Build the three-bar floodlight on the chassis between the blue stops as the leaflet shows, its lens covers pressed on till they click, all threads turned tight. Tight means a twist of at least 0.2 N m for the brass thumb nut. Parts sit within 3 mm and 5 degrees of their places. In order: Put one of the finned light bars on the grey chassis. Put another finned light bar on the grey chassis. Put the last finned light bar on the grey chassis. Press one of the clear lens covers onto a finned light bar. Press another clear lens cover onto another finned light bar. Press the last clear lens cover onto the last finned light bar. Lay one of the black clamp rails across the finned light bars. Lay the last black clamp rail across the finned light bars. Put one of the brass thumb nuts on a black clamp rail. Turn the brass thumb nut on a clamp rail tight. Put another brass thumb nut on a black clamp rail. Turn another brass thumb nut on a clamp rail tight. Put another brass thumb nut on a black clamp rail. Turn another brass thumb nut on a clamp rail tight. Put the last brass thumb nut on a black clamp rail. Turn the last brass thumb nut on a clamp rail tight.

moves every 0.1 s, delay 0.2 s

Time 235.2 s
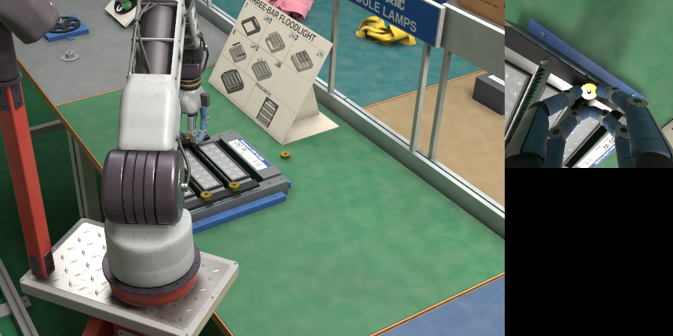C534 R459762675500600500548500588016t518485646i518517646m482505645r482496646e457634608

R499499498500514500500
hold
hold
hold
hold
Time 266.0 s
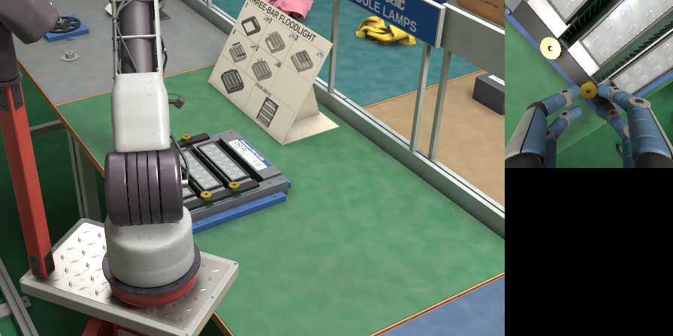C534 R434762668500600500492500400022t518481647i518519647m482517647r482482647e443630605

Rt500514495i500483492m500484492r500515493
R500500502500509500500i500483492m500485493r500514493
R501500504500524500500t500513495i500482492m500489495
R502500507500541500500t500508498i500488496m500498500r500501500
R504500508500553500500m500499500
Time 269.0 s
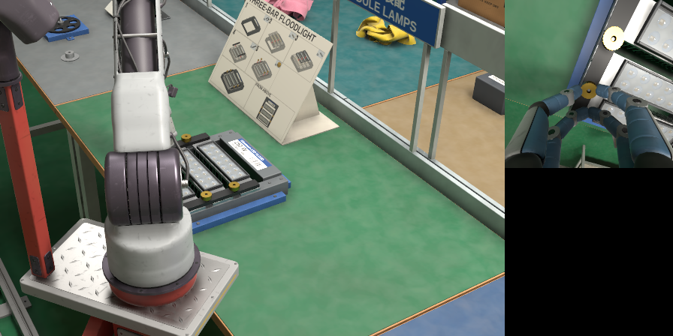C534 R436762665500600500569500428017t519484646i518517647m482504643r482493643e443629604

R499500503500520500500t500499500i500499500m500499500r500501500
R500499500501499500500i500501500m500501500r500499500
R501499497501478500500
R503499495500460500500t500499500m500501500r500499500
R506499494500448500500i500500499m500501500
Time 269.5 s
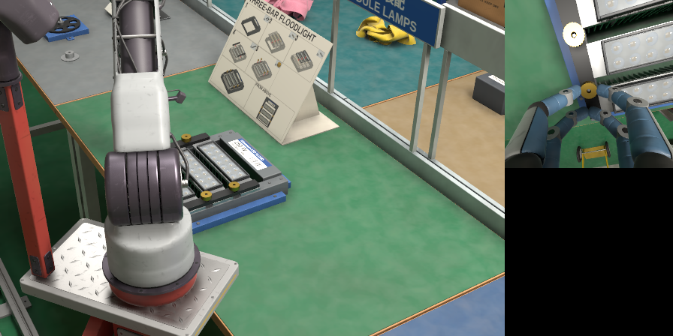C534 R435762666499600500538501407021t519482646i518519647m482506644r482492644e443629604

R507499494500442500500t500495500i500504499m500505500r500495500
R508499495500439500500t500494500i500506499m500513502r500489502
R509500497500438500500i500505500m500514502r500488502
R510500499500438500500t500498500i500501500m500511502r500490502
R510500501500439500500t500501500m500507501
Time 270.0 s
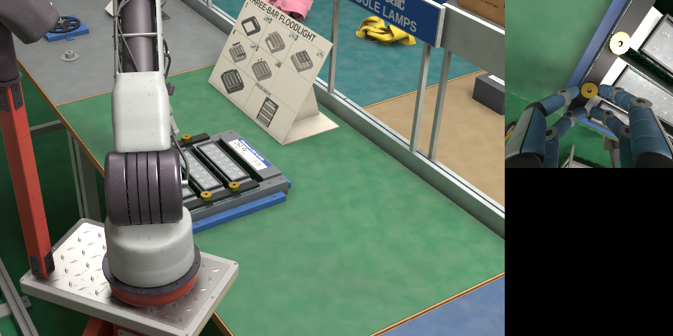C534 R438761664500600500597500475031t519477646i518524646m482514645r482485645e445627603

R509500503500439500500m500504501r500497501
R508500505500439500500
R507500507500438500500
R505500508500438500500r500499500
R504500509500438500500
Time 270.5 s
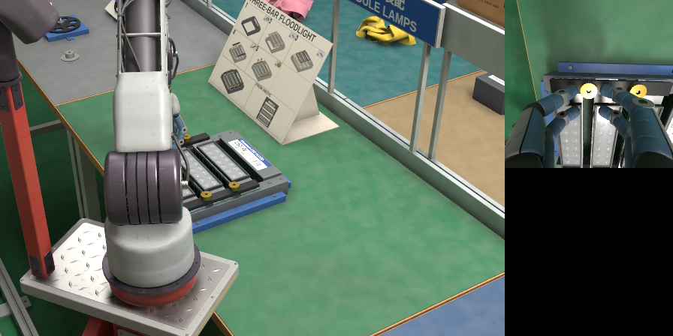C534 R442761665500600500569500572031t519477646i518524646m482523646r482477646e448628604

R501500509500439500500
R500501509500439500500
R497500509500439500500
R496500509500438500500
R494500508500438500500
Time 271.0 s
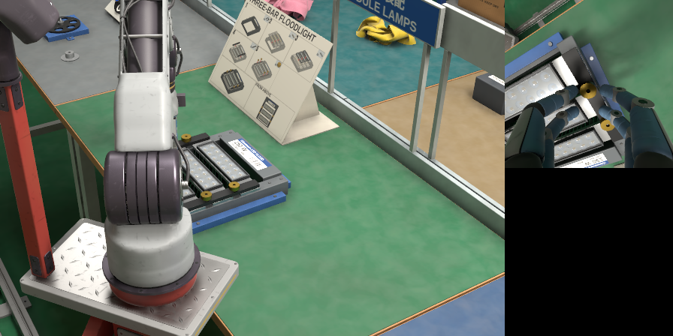C534 R443761669500600500471500596031t519477646i518524646m482523646r482476646e448630606

R493501506500438500500
R491500504500439500500
R491500502500439500500
R490501500500439500500
R490501498500438500500
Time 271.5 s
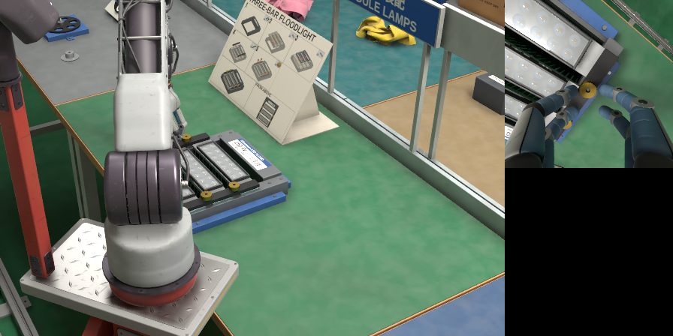C534 R440761672500600500402500521031t519477646i518524646m482523646r482476646e446632607

R491501497500443500500t500503500i500497500m500497500r500503500
R494500496500451500500t500505500i500494500m500496500r500505500
R497501497500466500500i500494500m500495500
R498500499500483500500t500505500m500495500r500505500
R499500500500495500500t500499500i500499500m500495500r500505500
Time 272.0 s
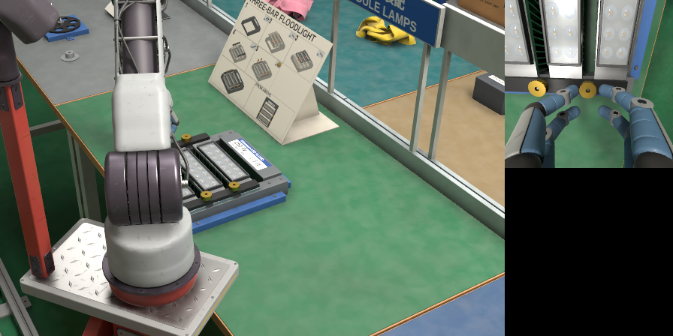C534 R436762671500600500426500432024t519480647i518520646m482521646r482479647e444632606

R500500500i500501500m500496500r500505500
Rt500507497i500490497m500493497r500508497
R500500500500502500500t500515494i500480492m500484492r500516492
R502500501500514500500t500523490i500469484m500473485r500526485
R504500503500529500500t500526487i500464480m500473484r500526484
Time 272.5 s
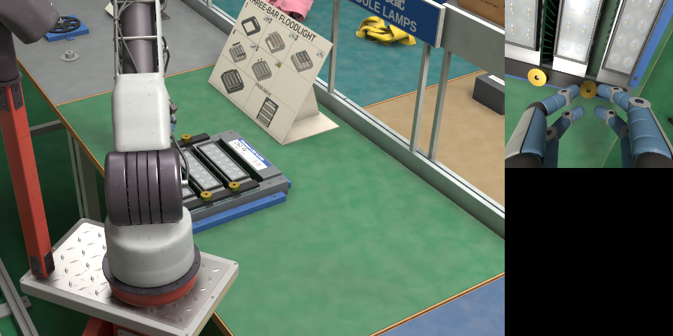C534 R435762671500600500432500426021t519481646i518518646m482512645r482488645e444632606

R506500504500543500500i500466481m500478487r500521487
R507500503500551500500t500525488i500466482m500480488r500521488
R508500502500555500500t500523489i500468483m500481489r500520489
R509499500500557500500t500523490i500468484m500482490r500519490
R508499498500557500500t500522490i500469485m500482491r500518491
